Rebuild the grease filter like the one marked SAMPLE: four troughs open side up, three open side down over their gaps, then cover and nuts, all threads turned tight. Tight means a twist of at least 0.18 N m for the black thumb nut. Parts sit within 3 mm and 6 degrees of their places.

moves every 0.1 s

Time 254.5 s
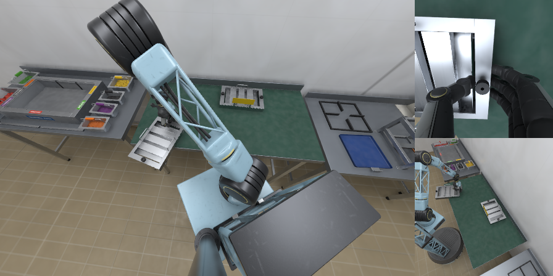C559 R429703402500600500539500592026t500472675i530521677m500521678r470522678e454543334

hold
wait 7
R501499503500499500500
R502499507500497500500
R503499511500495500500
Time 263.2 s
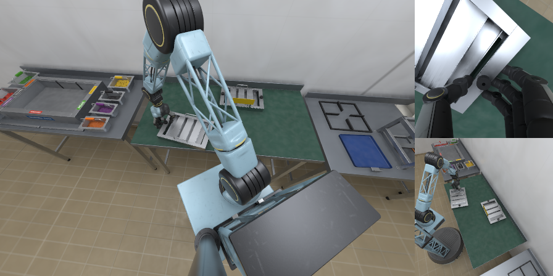C559 R421702401501600500405500470035t500465676i530542681m500523678r470506673e475542355

R508501504501488501500t500537486i500461490
R517501504
R525501504500488500500m500479493
R531501503500488499500
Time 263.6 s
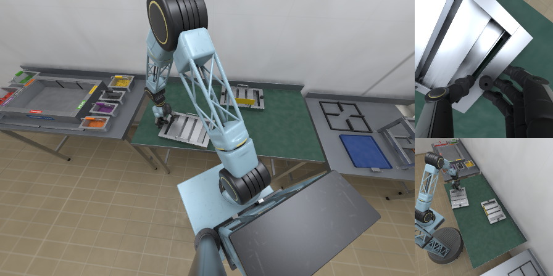C559 R425702402499600500405499467035t500469676i530546682m500527679r470508674e479541355

R535501504500488499500
R534501504500489499500
R531501503500490498500
R526501502500491498500
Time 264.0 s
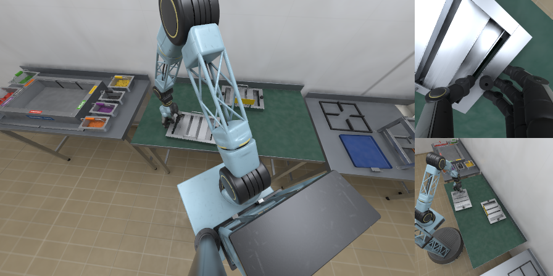C559 R435702403498600500407499463034t500470676i530546682m500527679r470509674e485538356

R520501501500492498500
R516501502
hold
hold
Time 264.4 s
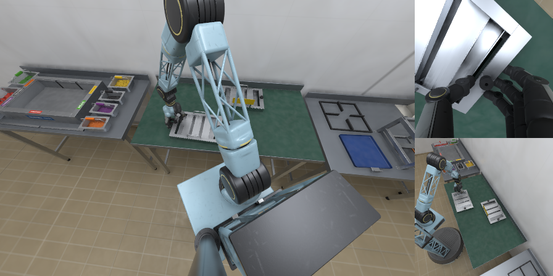C559 R440702403499600500408499460034t500470676i530546682m500527679r470509674e488537357

R507501501
hold
hold
R504501501501494499500
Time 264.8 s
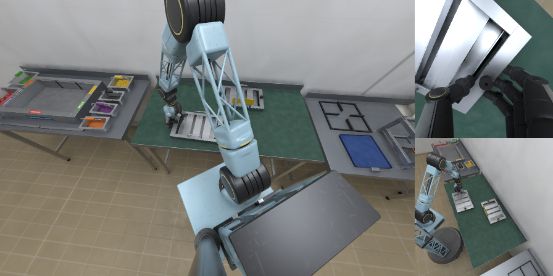C559 R441702403499600500408499460034t500470676i530546682m500527679r470509674e488537357

hold
R502501501
hold
Rt500517495i500478497m500488497r500498499
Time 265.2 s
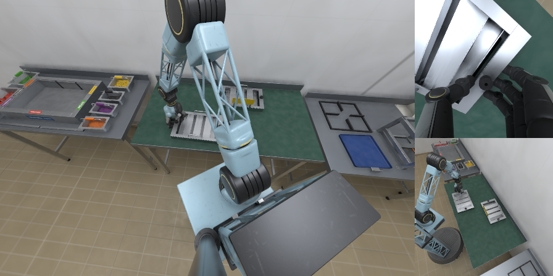C559 R441702403499600500409499460034t500469676i530545682m500526679r470509674e488537357

R501501501500497499500t500501500i500501500m500500501r500499500
R501501501500499499500t500499500m500501500r500501500
R501501500500500499500i500501500
R500501500501500499500t500499500i500501500m500501499r500501500
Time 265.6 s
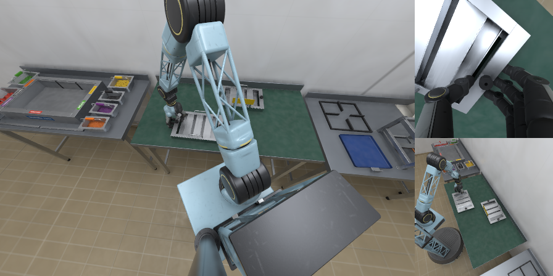C559 R442702403500600500408500460037t500468676i530547682m500528680r470511674e488537357

Ri500501500r500501500
R500499500500500500500t500495499i500505499m500505499r500506500
R500496500t500491500i500503498m500510499r500516502
R500491500500499500500t500489499i500501497m500510499r500522503
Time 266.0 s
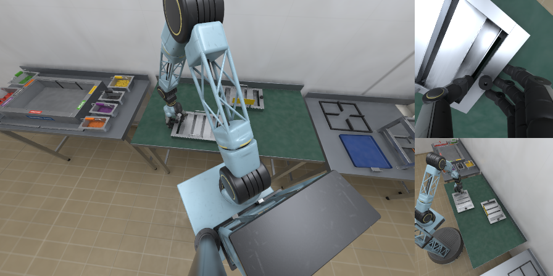C559 R442702403500600500408500461043t500465676i530549682m500531679r470514674e488537356

R500484500500498500500t500494500i500497498m500506500r500520503
R500478498500495500500t500499500i500496498m500502500r500513502
R501475496500491500500i500496499r500507501
R501478493500486500500i500496499
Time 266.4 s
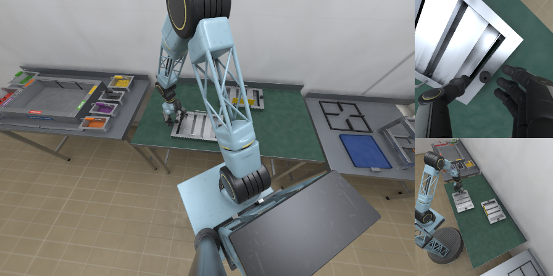C559 R442695402500600500410500457058t500458676i530547679m500539678r470536678e491533352

R500484492500482500500i500496500
R500492494499484500500i500496500
Ri500496500
Ri500497500
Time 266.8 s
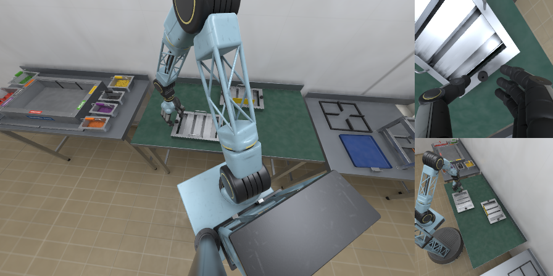C559 R442690400500600500421500438057t500459676i530542678m500539678r470538678e495530351

R500500500500500500500i500497500
hold
Ri500499500r500501500
Rt500493503i500511502m500507502r500512502
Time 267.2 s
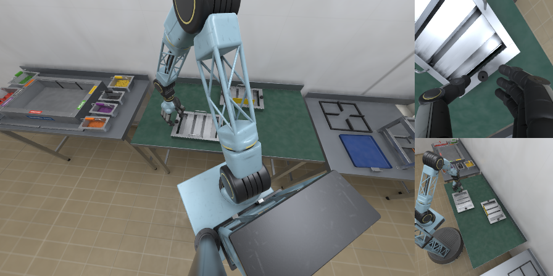C559 R442690400500600500421500438057t500459676i530539678m500539678r470539678e495530351

Rt500476506i500536502m500524504r500537502
Rt500460503i500565491m500541502r500564492
Rt500457497i500571477m500542497r500571477
Rt500470495i500546479m500529495r500548478
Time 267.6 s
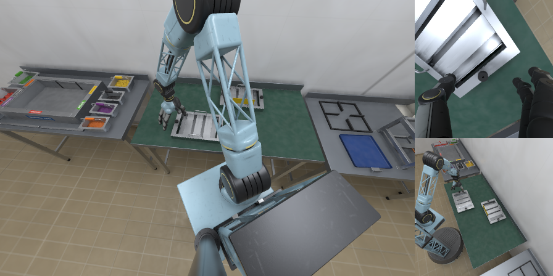C559 R442690400500600500421500438140t500419679i530611668m500582680r470610668e495530351

Ri500521486r500522486
Rt500492498i500508493r500509493
Ri500505496m500501500
Rt500502499m500500499
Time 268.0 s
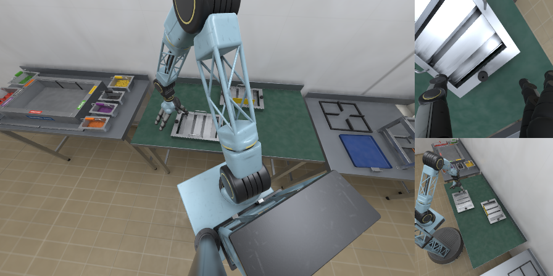C559 R442690400500600500421500438152t500407676i530625657m500591678r470625657e495530351

Rt500498498m500491502
Rt500518506m500481506
Rt500522507m500481505
Rm500481504
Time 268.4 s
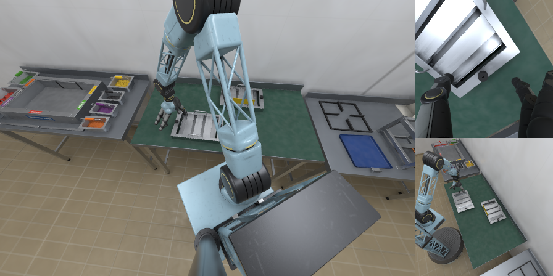C559 R442690400500600500421500438125t500424681i530625657m500572683r470625657e495530351

Rt500514503m500480503
Rt500510501m500480502
Rt500509501m500483501
Rt500509500m500488499
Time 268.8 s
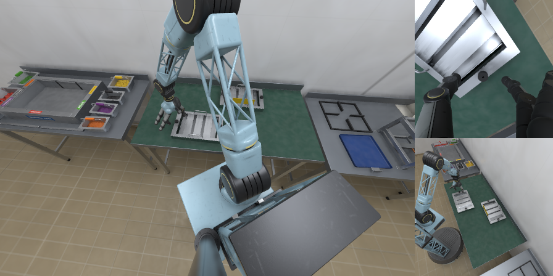C559 R442690400500600500421500438094t500435683i530625657m500552685r470625657e495530351

Rt500509500m500492499
Rt500510499m500494498
Rt500512498m500494498
Rt500512498m500494498
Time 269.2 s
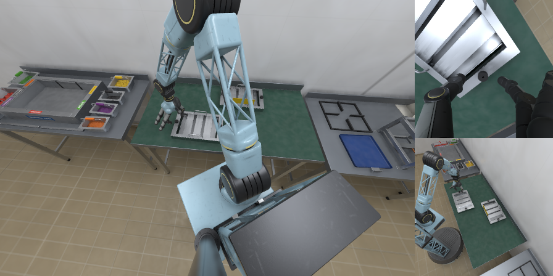C559 R442690400500600500421500438070t500448682i530625657m500541683r470625657e495530351

Rt500512497m500494498
R500500499500498500500t500488494i500499501m500484494r500499501
R500500499500495500500t500510495i500499500m500488496r500499500
R500500500500490500500t500515496m500495498
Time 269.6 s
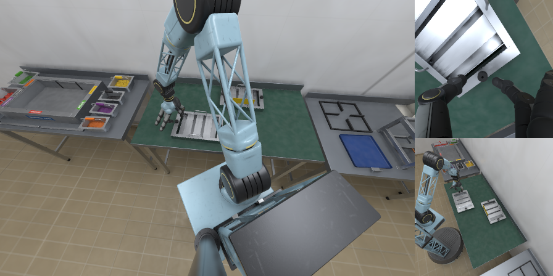C559 R442690400500600500424500435051t500453678i530623659m500527678r470623659e495530351

R501500500500486500500i500501499r500501499
R501500500500482500500i500503497m500502500r500503497
R500500500500477500500t500505499i500503497r500503497
R500500500500474500500i500505496r500505496
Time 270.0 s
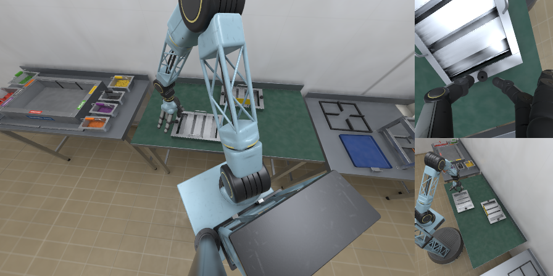C559 R442690400500600500445501416039t500467676i530620661m500529678r470620661e498531353

R500500501500473500500
R500500500500474500500i500505496r500505496
R500500500500474501500i500503497
R500500500500474501500i500501499r500501499
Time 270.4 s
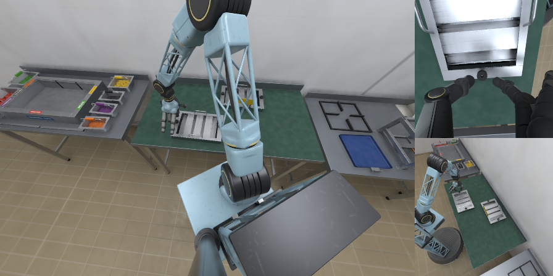C559 R441690400500600500475501403038t500468676i530624657m500529678r470624657e502532356

R501500500500473500500
R500500500500473500500
R500500500500474500500
R500499500500474500500
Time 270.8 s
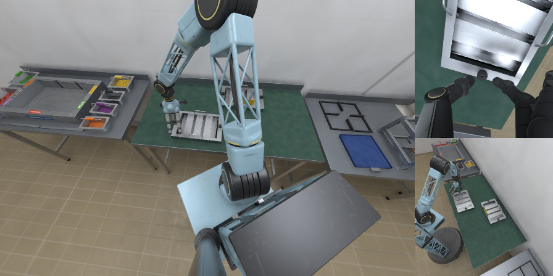C559 R442690400500600501516501401038t500468676i530625657m500529678r470625657e507533359

R500500500500474500500e508504507
R500500500499474500500
R500500500499474500500
R501500500500475500500
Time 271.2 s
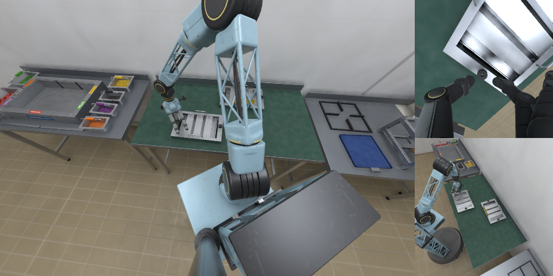C559 R442690400500600500551500414038t500468676i530625657m500529678r470625657e511536363

R500500500500478500500
R500500500500483500500
R500500500500488500500
R500500500500493500500
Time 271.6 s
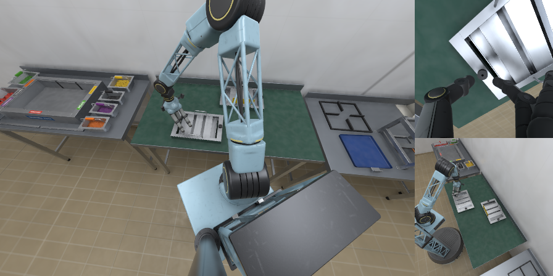C559 R442690400501600500569500428038t500468676i530625657m500529678r470625657e513537365

R500500499500497500500
R500500500
hold
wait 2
R500503502t500501500
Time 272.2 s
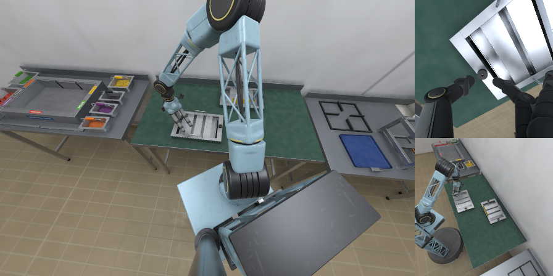C559 R442690400501600500570500428038t500468676i530625657m500529678r470625657e514537365

R499507504500500501500
R499511503
R500512502
R501511500
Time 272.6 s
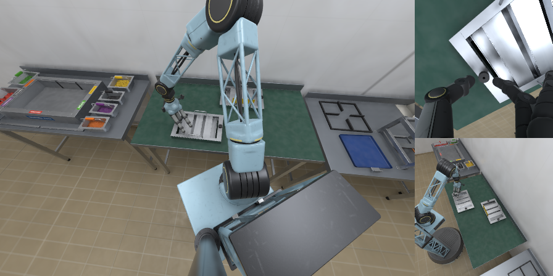C559 R441694401500600500570500429038t500468676i530625657m500529678r470625657e513540367

R500509500
R500506500
R500504500
R500502500
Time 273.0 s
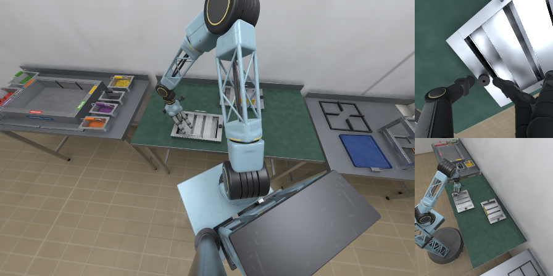C559 R442697401500600500570500428038t500469676i530625657m500529678r470625657e512541369

hold
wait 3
Rt500503500m500496500
R500500500500501500500t500507500m500495500
R500500499t500505500m500495500
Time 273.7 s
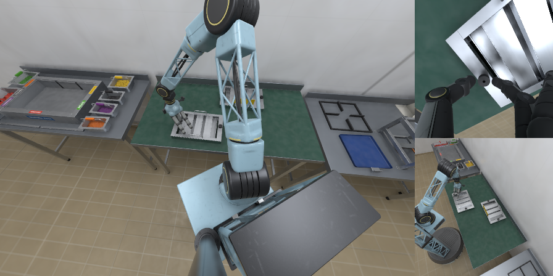C559 R441697401500600500570500428032t500471676i530625657m500527678r470625657e512541369

R500500499500502500500t500505500m500495500
Rt500505500m500495500
R500500500500503500500t500502500m500497499
R500500500500508500500t500506498i500497503m500491497r500497502
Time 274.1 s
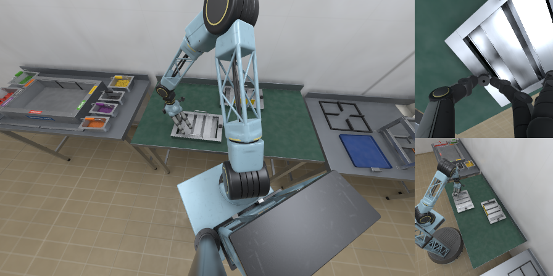C559 R441697401500600500568500426024t500475676i530625657m500523678r470625657e511541368

R500500500500516500500t500510496i500493506m500484493r500493506
R500500500500531500500t500512495i500493506m500481492r500493506
R500500500500545499500t500513496i500492506m500481493r500492506
R500500500500553499500t500513496i500492506r500492506
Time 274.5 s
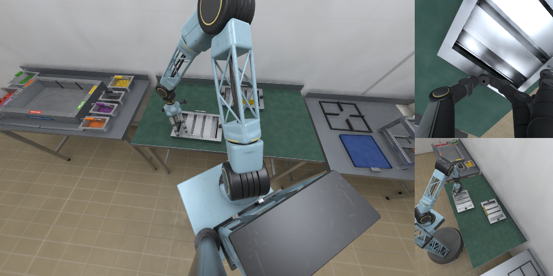C559 R441697401500600500534500406021t500476675i530617663m500521677r470617664e506539365

R500500500500555500500i500492506r500492506
R501500500500556500500i500492505r500492505
R501500499500557500500i500492505r500492505
R500500499500558499500i500493504r500493504e473493481
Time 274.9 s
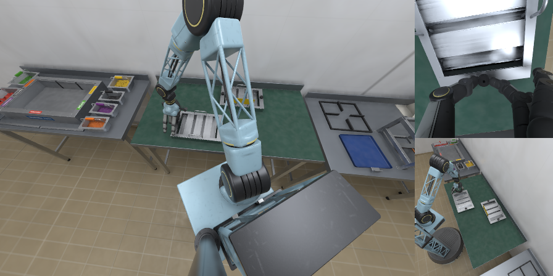C559 R441697401500600500468500405021t500477675i530608670m500521677r470608670e498535359

R500500499500558499500i500493504r500492504
R500500499500558499500
R501500499500558500500i500495502r500494503
R500500499500558500500r500494502
